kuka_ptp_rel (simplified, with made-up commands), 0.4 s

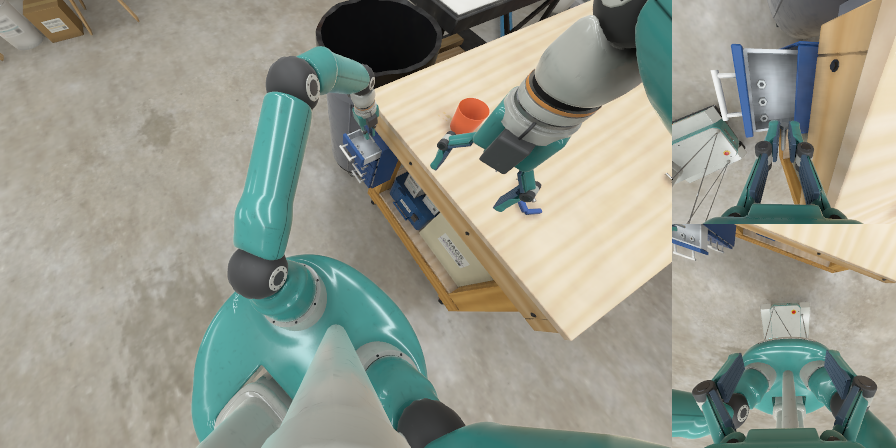R joints -46 22 80 -14 93 47, 372 7 1180, 0 0 -100, 0 -100 0, 96. L joints 17 50 71 -15 41 59, 638 348 834, 25 -9 -96, 90 -35 27, 11. Torso joints 528. Camera 103 37 1479, 27 24 -93, 66 -75 0

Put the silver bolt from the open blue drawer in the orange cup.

L: PTP_REL {A1 -5.21, A2 -6.35, A3 1.95, A4 -4.91, A5 -0.02, A6 -5.80}
L: GRIP(0.0)
